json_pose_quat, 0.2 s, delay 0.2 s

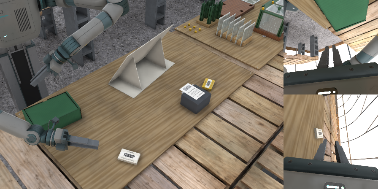R 891 -4 102, 66 74 -17, 33 -8 94, 30. L 468 -76 202, -27 -72 -64, 93 -37 2, 13. Base. Camera 1585 -323 1083, -57 46 -68, 62 79 2
{"right": {"position": [0.891, -0.004, 0.102], "rotation": [0.134, 0.378, 0.664, 0.631], "gripper": 0.030}, "left": {"position": [0.468, -0.076, 0.202], "rotation": [0.245, 0.752, 0.506, -0.344], "gripper": 0.013}, "base": [0.000, 0.000, 0.000]}

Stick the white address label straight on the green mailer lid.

{"right": {"position": [0.892, 0.000, 0.102], "rotation": [0.135, 0.378, 0.665, 0.630]}, "left": {"position": [0.469, -0.073, 0.202], "rotation": [0.246, 0.752, 0.506, -0.344]}, "base": [0.008, 0.074, 0.136]}
